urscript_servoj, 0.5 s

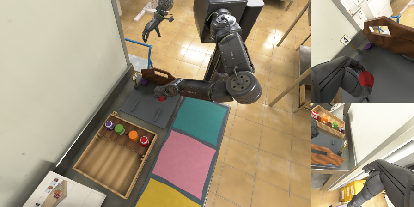R joints 138 12 -139 140 46 -43 123, 378 -29 222, 0 0 -100, 92 39 0, 81, tips 13 -10 103, 18 89 104, 3 90 105, -11 90 102, -24 88 86. L joints 76 93 -115 128 54 -23 15, 349 311 71, 0 -1 -100, -82 57 0, 37, tips 13 -12 105, 20 -62 105, 5 -61 106, -8 -35 47, -18 -35 43. Torso joints 842. Base. Camera 381 839 857, 0 -53 -85, -100 5 -3
servoj([2.4030, 0.2178, -2.4224, 2.4486, 0.7991, -0.7488, 2.1540]) # right
rq_move(0) # right
set_thumb([0.013, -0.010, 0.103]) # right
set_index([0.018, 0.089, 0.104]) # right
set_middle([0.003, 0.090, 0.105]) # right
set_ring([-0.011, 0.090, 0.102]) # right
set_little([-0.024, 0.088, 0.086]) # right
servoj([1.3262, 1.6312, -2.0123, 2.2341, 0.9374, -0.3996, 0.2660]) # left
rq_move(137) # left
set_thumb([0.013, -0.012, 0.105]) # left
set_index([0.020, -0.062, 0.105]) # left
set_middle([0.005, -0.061, 0.106]) # left
set_ring([-0.008, -0.035, 0.047]) # left
set_little([-0.018, -0.035, 0.043]) # left
set_torso([0.842])
set_base([0.000, 0.000, 0.0000])

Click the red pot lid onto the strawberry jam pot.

servoj([2.4047, 0.2183, -2.4227, 2.4487, 0.8006, -0.7476, 2.1528]) # right
servoj([1.3576, 1.7318, -1.9331, 2.1139, 1.0036, -0.4473, 0.4118]) # left
rq_move(185) # left
set_thumb([0.014, -0.032, 0.101]) # left
set_index([0.019, -0.053, 0.104]) # left
set_middle([0.005, -0.050, 0.102]) # left
set_little([-0.018, -0.034, 0.043]) # left
set_base([0.000, 0.000, 0.0002])
